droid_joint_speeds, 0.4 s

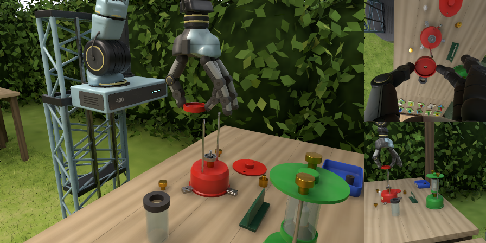R joints -6 12 -24 123 7 46 -30, 543 -135 275, 0 0 -100, 99 15 0, 52, tips 0 -38 176, 30 95 176, 0 37 178, -30 95 176. Torso joints 568. Camera 876 -686 426, -53 79 -31, 83 56 0

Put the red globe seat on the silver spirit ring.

[-0.13, 0.06, 0.15, 0.02, -0.01, -0.10, 0.03, 0.75, 0.000, 0.000, 0.000, 0.000, 0.000, 0.000, 0.000, 0.000, 0.000, 0.000, 0.000, 0.000, 0.000]
